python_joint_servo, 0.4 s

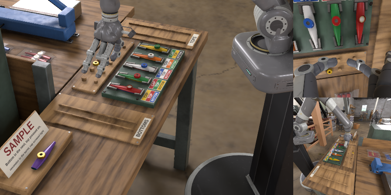R joints 18 36 -9 100 2 52 -99, 586 -218 60, 6 8 -100, 66 75 10, 25, tips 0 -25 158, 30 124 157, 0 23 161, -30 124 157. Torso joints 793. Base. Camera 790 1213 976, -19 -78 -60, -97 23 1
arm.servo_j([0.313, 0.635, -0.163, 1.739, 0.039, 0.901, -1.728])
arm.gripper.move(0.025)
arm.move_thumb(0.000, -0.025, 0.158)
arm.move_index(0.030, 0.124, 0.157)
arm.move_middle(0.000, 0.023, 0.161)
arm.move_ring(-0.030, 0.124, 0.157)
torso.move(0.793)
base.move(0.000, 0.000, 0.000)

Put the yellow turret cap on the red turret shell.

arm.servo_j([0.557, 0.827, 0.029, 1.402, -0.186, 1.161, -2.475])
